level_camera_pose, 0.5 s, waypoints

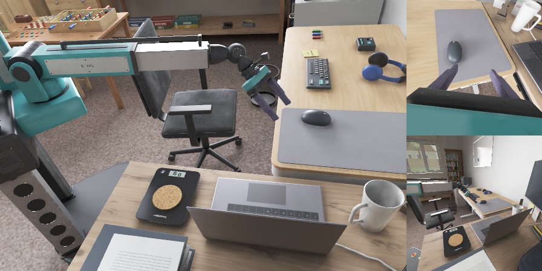R 206 689 894, 56 73 -40, -58 -1 -81, 99. Camera 774, -9 66 75, 99 13 0
R551672474556573460442499419099

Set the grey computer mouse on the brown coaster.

R578678480563572471458500409099
